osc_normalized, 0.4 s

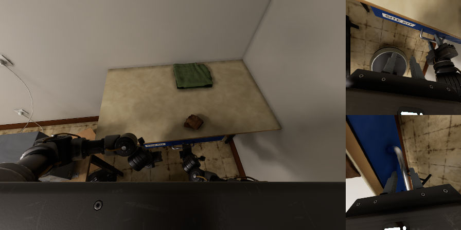R 433 -77 728, 70 8 -71, -70 -8 -71, 34. L 326 92 862, 26 -17 -95, 11 -97 21, 36. Base. Head 0 58. Camera 120 0 1626, 53 0 -85, 0 -100 0

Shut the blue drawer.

[-0.010, 0.001, -0.002, 0.000, 0.000, 0.000, 0.39, 0.000, 0.000, 0.000, 0.000, 0.000, 0.000, 0.34, 0.000, 0.000, 0.000, 0.000, 0.000]
